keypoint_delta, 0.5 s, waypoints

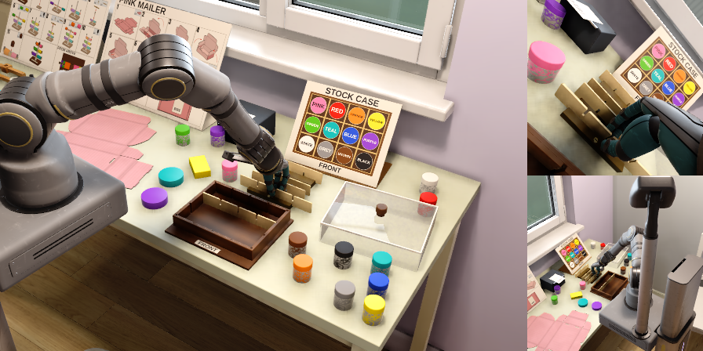R 45 864 1148, 0 100 0, 55 0 84, 10, tips 12 28 104, 18 51 106, 4 50 106. Base. Camera 894, 1 58 81, 100 -2 0

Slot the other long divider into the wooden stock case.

R500497500505500508494500491t500507500i499492499m500492499 B500500500
